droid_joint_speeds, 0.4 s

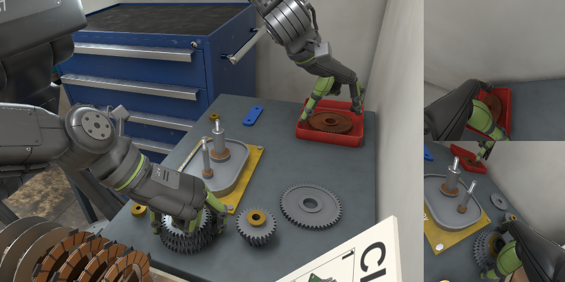R joints 82 42 -121 110 -154 42 -101, 458 -127 21, 0 0 -100, 90 43 0, 81, tips 15 -1 125, 23 95 126, 7 95 126, -10 43 56, -22 42 51. L joints 82 26 -106 70 50 -68 94, 638 208 75, 0 0 -100, -82 -57 0, 96, tips 14 13 123, 24 -106 124, 6 -106 125, -10 -40 64, -21 -39 58. Torso joints 460. Base. Camera 653 -393 410, -37 73 -57, 91 40 -8

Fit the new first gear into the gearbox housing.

[-0.03, -0.01, 0.00, -0.02, -0.03, -0.01, 0.01, 0.31, 0.000, 0.000, 0.000, 0.000, 0.000, 0.000, 0.000, 0.000, 0.000, 0.000, 0.000, 0.000, 0.000, 0.000, 0.000, -0.08, -0.18, 0.00, -0.01, -0.10, 0.32, -0.34, 0.00, 0.002, 0.000, -0.001, 0.000, 0.000, 0.000, 0.000, 0.000, 0.000, 0.000, 0.000, 0.000, -0.001, 0.000, 0.003, 0.010, 0.000, 0.000, 0.000]
